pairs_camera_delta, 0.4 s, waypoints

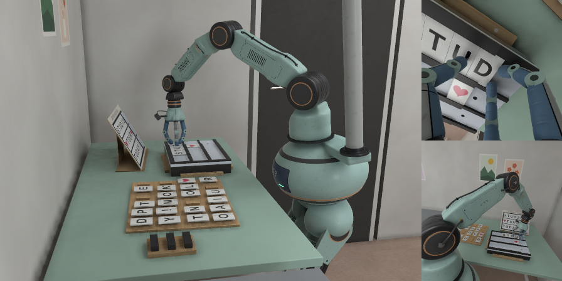R -154 4 1814, 2 99 14, -18 -13 97, 42, tips 0 -49 147, 17 10 147, -17 9 147. Base. Camera 541, 0 -97 -26

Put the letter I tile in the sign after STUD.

position x=+2 y=+4 z=-15 rotation rx=-0.2 ry=+0.0 rz=-0.1 grip=-1 thumb thumb_x=+0 thumb_y=+0 thumb_z=+0 index index_x=+0 index_y=-1 index_z=+0 middle middle_x=+0 middle_y=+0 middle_z=+0 | base forward=+0 left=+0 turn_left=+0.0
